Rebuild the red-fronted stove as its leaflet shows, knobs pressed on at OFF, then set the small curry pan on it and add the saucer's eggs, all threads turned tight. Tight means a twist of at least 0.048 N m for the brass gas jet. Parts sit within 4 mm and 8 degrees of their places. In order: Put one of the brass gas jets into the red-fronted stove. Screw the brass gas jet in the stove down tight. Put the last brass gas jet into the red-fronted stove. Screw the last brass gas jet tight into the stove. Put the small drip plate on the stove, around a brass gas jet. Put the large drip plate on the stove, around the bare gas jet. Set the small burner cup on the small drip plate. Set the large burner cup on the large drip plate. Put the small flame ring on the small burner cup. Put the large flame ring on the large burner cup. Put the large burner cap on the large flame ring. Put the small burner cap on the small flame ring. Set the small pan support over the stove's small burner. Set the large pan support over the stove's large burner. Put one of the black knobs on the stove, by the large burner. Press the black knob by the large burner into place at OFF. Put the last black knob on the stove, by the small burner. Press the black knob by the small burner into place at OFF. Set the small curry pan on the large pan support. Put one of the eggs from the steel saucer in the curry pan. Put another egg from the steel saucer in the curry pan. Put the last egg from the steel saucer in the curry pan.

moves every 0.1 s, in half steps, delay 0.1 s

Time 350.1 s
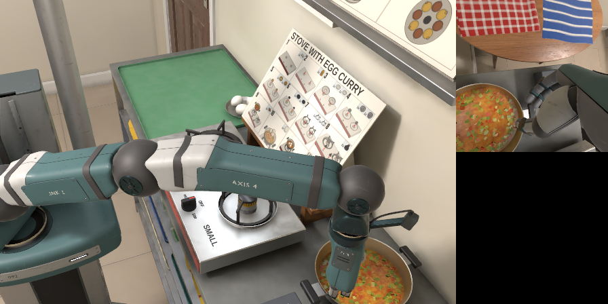C539 R559676376528580553463560429030t515524624i521569625m504570625e465625394

B526500501
B518500500
B509500500
hold
hold
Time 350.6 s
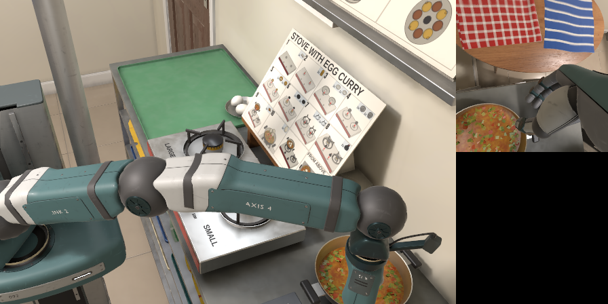C539 R563676367528580554463560429030t515524624i521569625m504570625e469625383

hold
hold
R497522500
R496548501
R494570500
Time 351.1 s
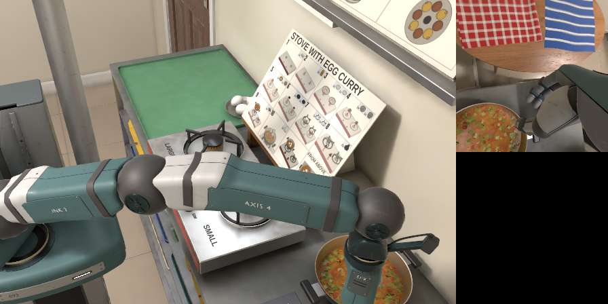C539 R563679368528580553463560429030t515524624i521569625m504570625e469625383

R496578498
R496570498
R497556500
R497530500
hold
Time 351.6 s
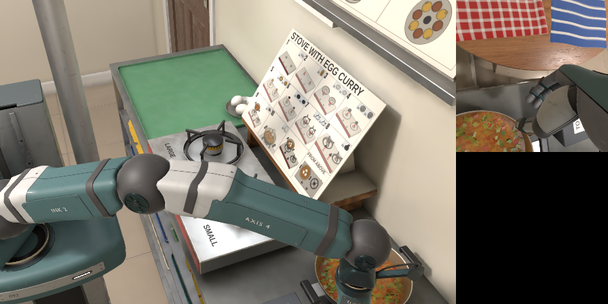C539 R562695367528580553463560429030t515524624i521569625m504570625e469624383

hold
hold
R505514512500496500500
R512530522500494500500
R514540528500494500500
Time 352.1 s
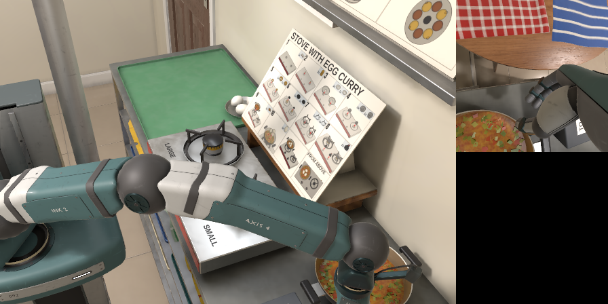C539 R562698369527580554465560428030t515524624i521569625m504570625e469625383

R513538526500494500500
R510532523
R507526520500496500500
R506520513
R505514509
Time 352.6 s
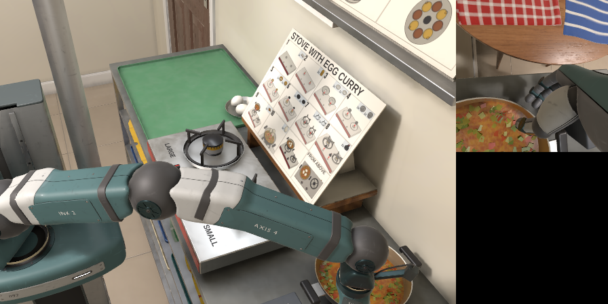C539 R565706375524580555468560427030t515524624i521569625m504570625e472631386

R501508504
hold
hold
Rt500505500i500496500m500495500
hold
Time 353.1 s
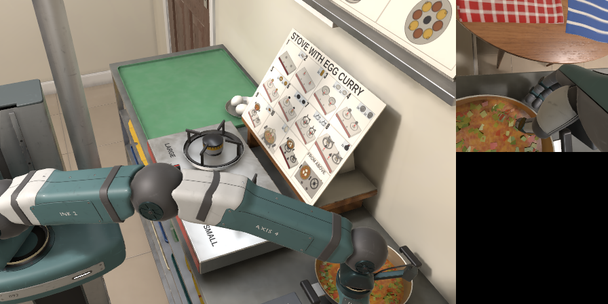C539 R565708376524580555468560427030t515524624i521569625m504570625e473632386

Rt500505500i500496500m500495500
Rt500504500i500496500m500494500
Rt500504500i500496500m500495500
Ri500496500m500494500
Rt500504500i500496500m500494500
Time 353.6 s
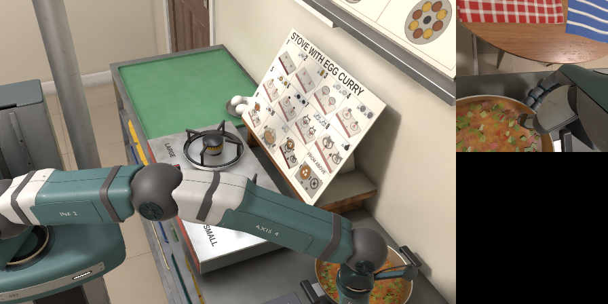C539 R565708376524580555468560427014t515532624i521562625m504560626e473632386

Rt500504500i500496500m500494500
Rt500504500i500495500m500494500
Rt500504500i500495500m500499499
Rt499504500i500495500
Rt499504500i500495500
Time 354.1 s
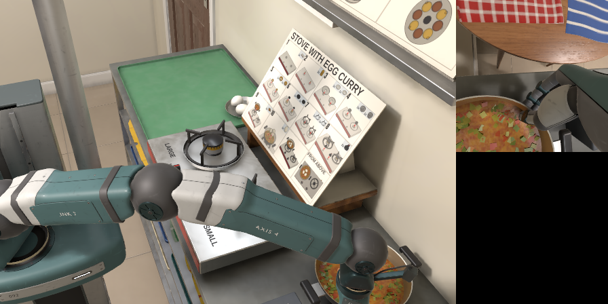C539 R565708376524580555468560427004t516537624i521556625m504555626e473632386

Ri500499500
Rt502514495i499490496m501494498
R501500501t504528486i498481490m501490495
Rt506537478i498473485m501487493
Ri497475485
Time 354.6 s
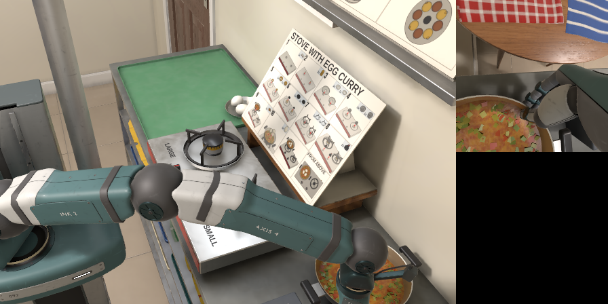C539 R565708376524580555467560427000t516540624i524553625m504554625e473632386

Rt505537479m501487494
Rt505536479i497475486
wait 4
Rm498486492
R500498503
hold
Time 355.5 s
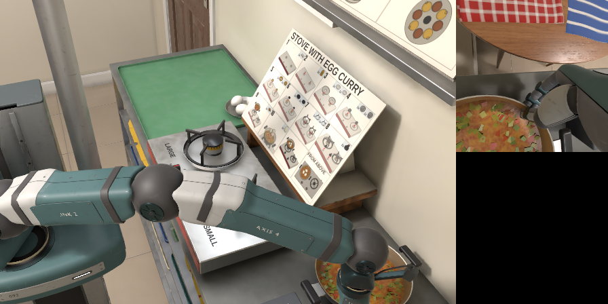C539 R566708376524580555467560427000t516541624i521553625m507554625e473633386

hold
R500498500
R500496500
R500494500
R500488500
R500478500
R499470499
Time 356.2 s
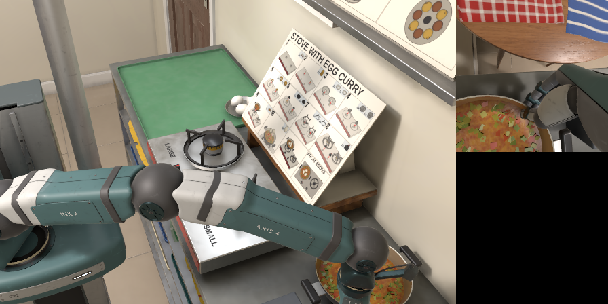C539 R566707376524580555467560427000t515541624i521553625m505554625e473632387

R499460499
R497446497
R494436500
R487434501
R471432504501498499500
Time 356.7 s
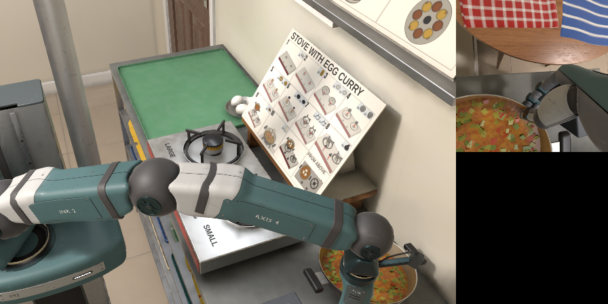C539 R565697376524580555467560427000t516540624i521553625m505555625e472629387

R457428509501496499500
R440430514500494497500
R428436519501492499500
R420446521501490499500
R418452525501488499500t506537478
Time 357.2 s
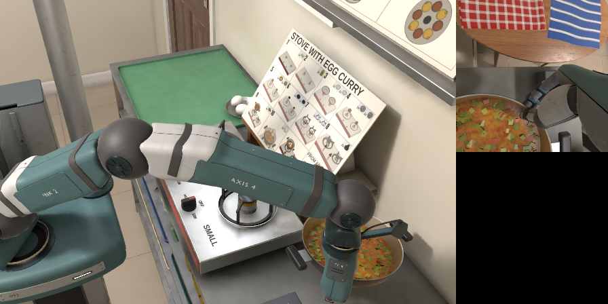C539 R554682379522580556470560426000t516540624i521553625m505555625e460608389

R416458529500484500500
R416462532501482501500
R417466536501478501500
R420470539500476500500
R424472547500474500500
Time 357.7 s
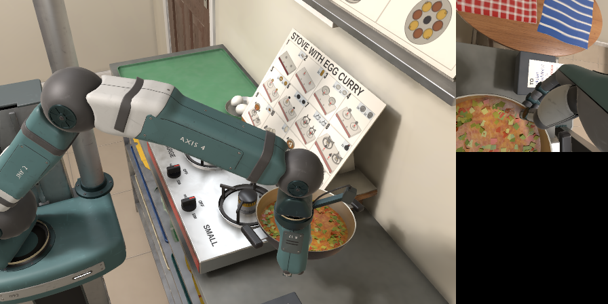C539 R533673387514580558481560422000t516540624i521553625m505555625e442590394

R428474554500470500500
R433478563501468501500
R440480567501464501500
R451484574501462501500
R462486577500460500500
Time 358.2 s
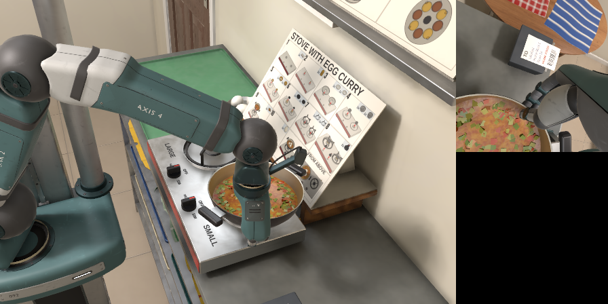C539 R516668400501580560499560420000t516540624i521553625m505554625e426580400

R473488581500460500500
R481488581501460501500
R491492583501460501500
R498494585501460501500
R505496587501460501500
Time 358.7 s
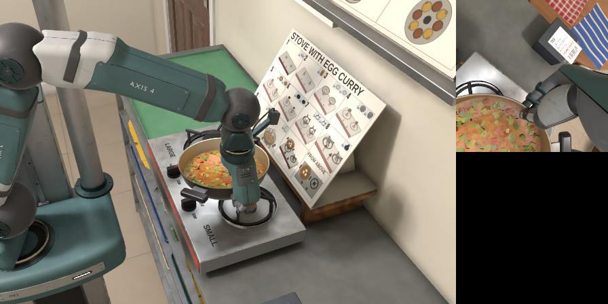C539 R507666421480580557526560425000t516540624i521553625m505554625e422579405

R511496590500460500500
R516498593500460500500
R519498596501462501500
R522500596501464501500
R523500598501464501500
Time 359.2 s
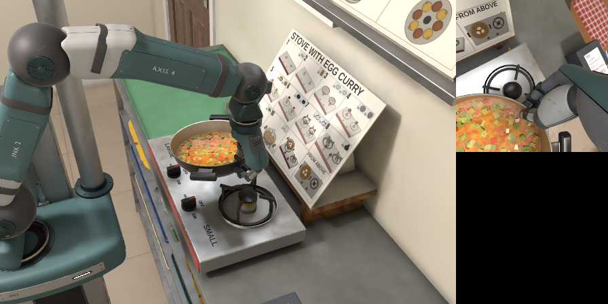C539 R508666446461580545553560440000t516540624i521553625m505555625e429582412

R524502596501466501500
R524502596501470501500
R522504596501474501500
R520504595501476501500
R514506587500478503500
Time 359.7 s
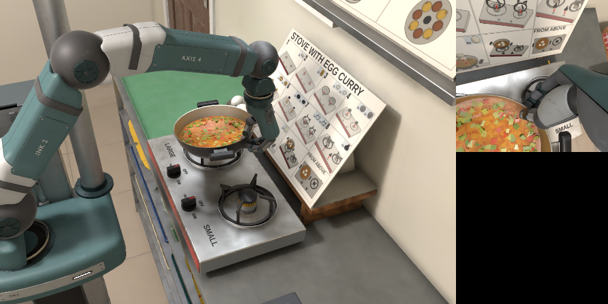C539 R514667470450580533568560457000t516540624i521553625m505554625e440591424

R507506580500482503500
R502504568500486500500
R496502555500490500500
R494500538500494503500
R491500526500496503500
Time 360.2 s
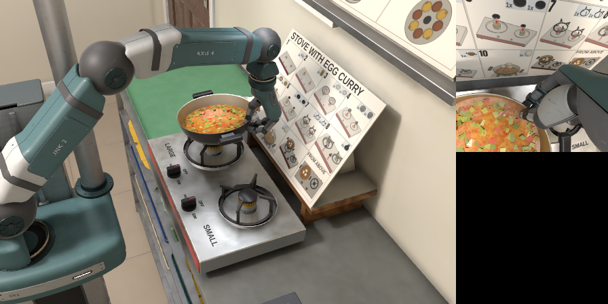C539 R515669489446580525574560468000t516540624i521553625m505554625e446601435

R495498512
hold
hold
R499496499500498506500
hold
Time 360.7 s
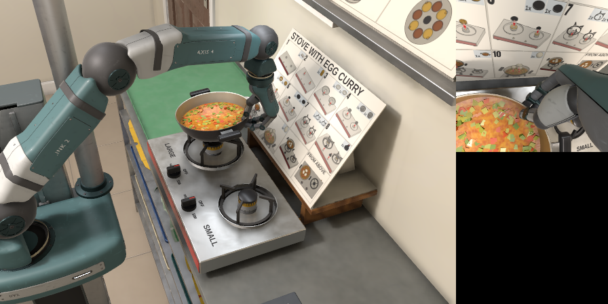C539 R515670492445580524574560470000t516540624i521553625m505554625e446602437

R499496499500500506500
hold
hold
R500494497503500506500
hold
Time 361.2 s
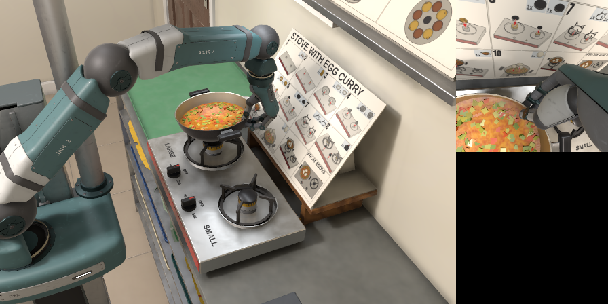C539 R514670493444580523574560469000t516540624i521553625m505554625e447603437

R497502497503498506500
R493518498503492506500
R493526498
R499528496503496503500
R503520495
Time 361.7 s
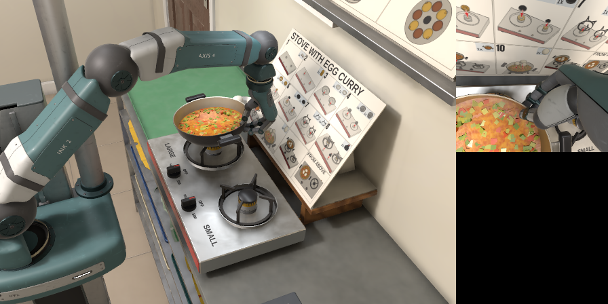C539 R513674493443580521574561472000t516540624i521553625m505554625e447603438

R505516493
R502510496t506536479
R500506497
hold
hold
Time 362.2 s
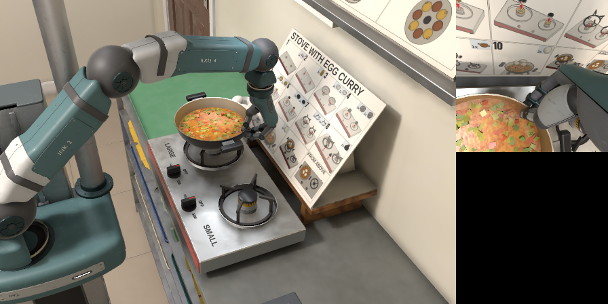C539 R514678492443580521575560472000t516540623i521553625m505553624e447604437

R500496500
hold
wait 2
R499500499500500500500t505533483i498478489m500487494
Rt502516494i499490496m500494497
Rt500499500i500501500m500501500
